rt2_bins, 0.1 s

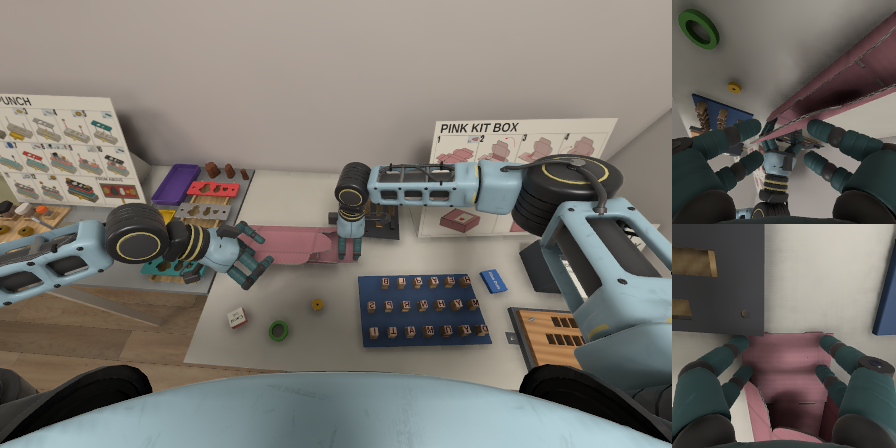R 436 -35 15, 0 1 -100, -100 3 0, 73, tips 19 -44 131, 19 45 130, -19 44 131, -19 -44 130. L 342 153 115, 21 -58 -79, 86 49 -13, 40, tips 19 28 112, 19 -28 113, -19 -28 112, -19 28 113. Base. Head 0 56. Camera 121 1 567, 56 0 -83, 0 -100 0

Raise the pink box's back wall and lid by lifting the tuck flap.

0 128 128 128 128 128 128 94 128 128 128 128 128 128 128 129 128 128 128 128 129 128 130 128 128 128 145 128 133 132 128 123 132 128 122 132 128 133 132 128 128 128 128 128
